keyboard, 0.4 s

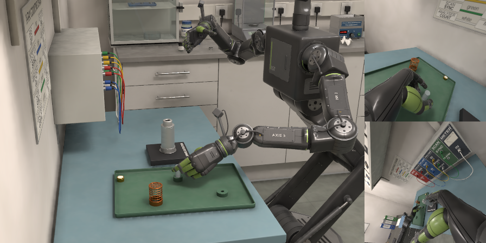R 74 374 1922, 30 6 -95, -92 27 -28, 96, tips 15 -12 123, 21 106 124, 4 106 125, -13 107 122, -28 104 102. L -11 665 1348, -73 57 38, 47 1 88, 17, tips 15 -24 125, 15 -69 125, 6 -44 74, -10 -40 66, -22 -39 60. Base. Camera 1519, 0 36 93, 100 0 0

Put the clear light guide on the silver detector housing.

L> x13 thumb 0 -7 0 index 0 6 0
